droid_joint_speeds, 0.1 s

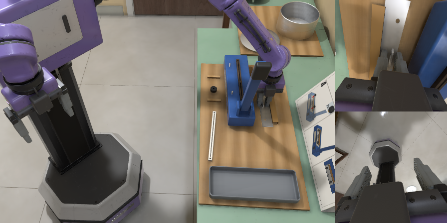R joints 170 25 32 117 -5 -82 65, 395 -153 371, 0 0 -100, 0 -100 0, 94. L joints 105 35 3 58 -2 -53 -53, 546 516 26, 0 0 -100, -71 -70 0, 18. Torso joints 758. Base. Camera 916 -250 957, -48 41 -78, 67 74 -3

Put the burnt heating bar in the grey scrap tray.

[0.00, 0.00, 0.00, 0.00, 0.00, 0.00, 0.00, 0.00, 0.25, 0.01, -0.10, 0.18, -0.03, -0.05, 0.05, 0.81, 0.000, 0.000, 0.000, 0.00]
